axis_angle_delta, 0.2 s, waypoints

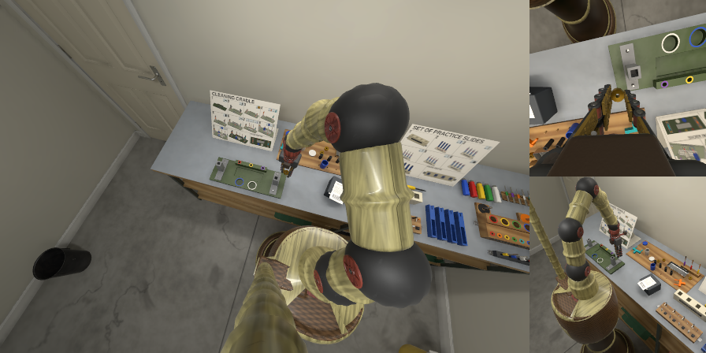R 440 222 160, 1 -1 -100, 12 99 0, 25. Base. Camera 33 213 1015, 37 12 -92, 31 -95 0

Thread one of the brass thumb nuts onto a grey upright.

position: -5.3 2.6 -0.3; rotation: -0.01 0.02 1.00 20.0; gripper: 1.7
base: 0.0 0.0 0.0
